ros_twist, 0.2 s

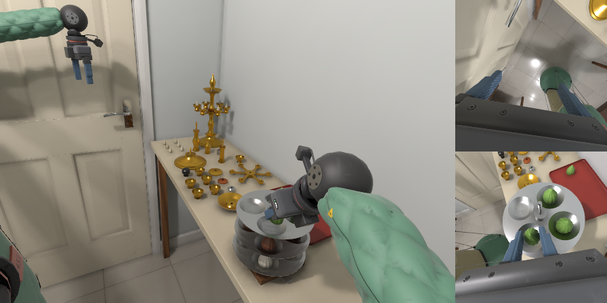R 576 -325 185, 30 57 -77, 89 -46 0, 31. L 512 558 358, 0 0 -100, 0 -100 0, 110. Base. Camera 161 -530 521, 69 60 -40, 68 -73 6

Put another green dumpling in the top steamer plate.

right_twist: {linear: {x: -0.015, y: 0.021, z: -0.069}, angular: {x: -0.02, y: -0.01, z: 0.19}}
right_gripper: {position: 0.030}
left_twist: {linear: {x: 0.000, y: 0.000, z: 0.000}, angular: {x: 0.00, y: 0.00, z: 0.00}}
left_gripper: {position: 0.110}
cmd_vel: {linear: {x: 0.000, y: 0.000}, angular: {z: 0.00}}
